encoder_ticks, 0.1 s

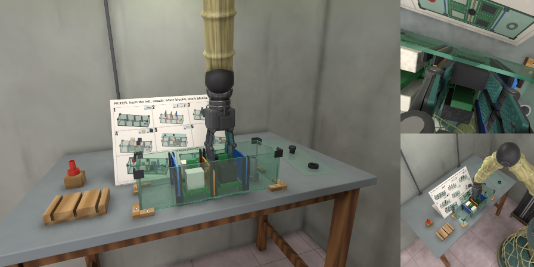R joints 141 2 -33 129 50 -24 -21, 503 -472 97, 0 0 -100, -81 -58 0, 49. Torso joints 623. Base. Camera 337 138 341, 34 -90 -27, -94 -34 -3
3654,2076,1668,3512,2618,1771,1806,49,623,0,0,2048

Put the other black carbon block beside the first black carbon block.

3652,2084,1674,3513,2621,1782,1801,39,623,0,0,2048
